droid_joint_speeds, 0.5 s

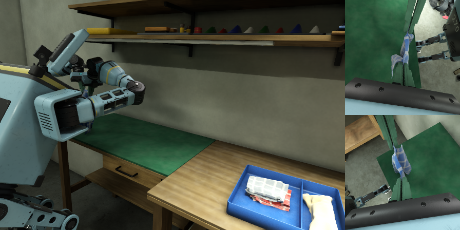R joints 131 21 -66 111 96 -85 23, 433 35 256, 17 46 -87, 94 -34 1, 2. L joints 132 44 -72 99 125 -94 -45, 466 139 254, -18 -46 -87, -94 34 1, 2. Torso joints 322. Base. Camera -477 -1053 513, 84 47 -27, 50 -86 5

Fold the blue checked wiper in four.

[-0.16, 0.02, -0.18, -0.23, -0.11, -0.04, -0.31, 1.00, -0.11, -0.22, -0.18, -0.24, -0.33, 0.05, -0.17, 1.00, 0.003, 0.000, 0.000, 0.000]
